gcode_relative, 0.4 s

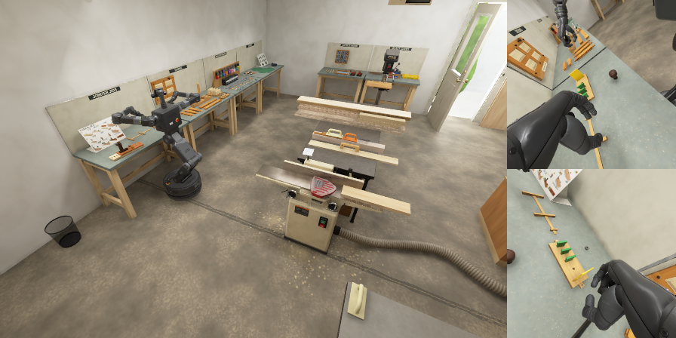R 341 -433 1065, 0 1 -100, 88 48 0, 6, tips 18 32 106, 18 62 108, 6 43 74, -10 40 66, -22 39 59. L 370 54 1058, 0 0 -100, -4 100 0, 35, tips 15 -22 124, 24 -71 125, 6 -72 125, -10 -41 65, -22 -39 60. Base. Camera -2057 1859 2289, 35 -72 -59, -90 -43 -1

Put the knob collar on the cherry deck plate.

T1 G91 G1 X-0.3 Y-0.3 Z-0.1 A0.0 B0.0 C0.0 S6.1
T2 G91 G1 X-0.3 Y-0.3 Z0.1
M100 (base) 18.6 -84.8 0.3
